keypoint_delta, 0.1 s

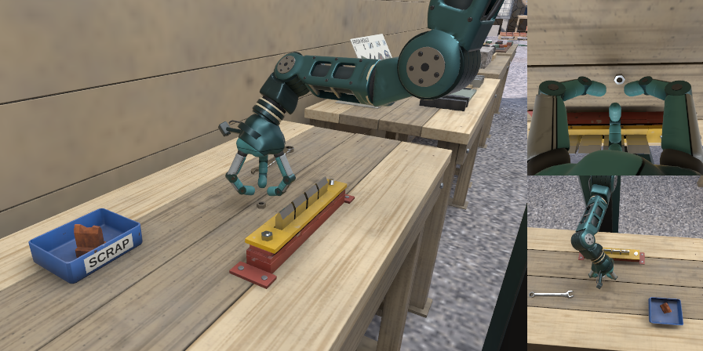R -2 351 724, 1 100 -1, 90 0 44, 30, tips 0 -23 136, 20 12 136, -20 12 136. Base. Camera 389, 0 40 92, 100 -1 0

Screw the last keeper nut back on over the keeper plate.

R500506508499500503500500501t500500500i499500500m500500500 B500500500
